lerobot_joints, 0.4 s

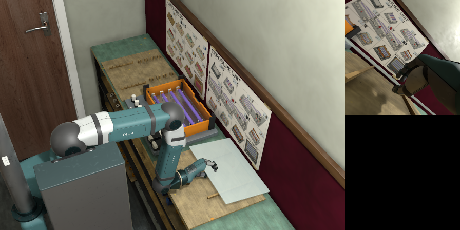R joints 91 87 105 -101 -1, 61 -537 882, -3 -79 -62, 0 -62 79, 20, tips 15 20 125, 24 56 126, 6 55 126. Torso joints 811. Base. Camera -874 69 2225, 67 -30 -68, -41 -91 0
{"j1.pos": 91.5, "j2.pos": 86.7, "j3.pos": 105.2, "j4.pos": -100.8, "j5.pos": -0.8, "grip.pos": 21, "thumb_x.pos": 14.9, "thumb_y.pos": 20.2, "thumb_z.pos": 125.0, "index_x.pos": 23.7, "index_y.pos": 55.7, "index_z.pos": 125.7, "middle_x.pos": 6.1, "middle_y.pos": 55.2, "middle_z.pos": 125.5, "t1.pos": 811.2, "forward.pos": 0.0, "left.pos": 0.0, "turn_left.pos": 0.0}

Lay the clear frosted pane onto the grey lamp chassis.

{"j1.pos": 91.4, "j2.pos": 86.7, "j3.pos": 105.1, "j4.pos": -100.7, "j5.pos": -0.9, "grip.pos": 2, "thumb_x.pos": 15.9, "thumb_y.pos": 35.4, "thumb_z.pos": 122.1, "index_x.pos": 22.8, "index_y.pos": 50.4, "index_z.pos": 123.8, "middle_x.pos": 6.1, "middle_y.pos": 49.6, "middle_z.pos": 123.6, "t1.pos": 811.2, "forward.pos": -0.1, "left.pos": 0.0, "turn_left.pos": 0.0}
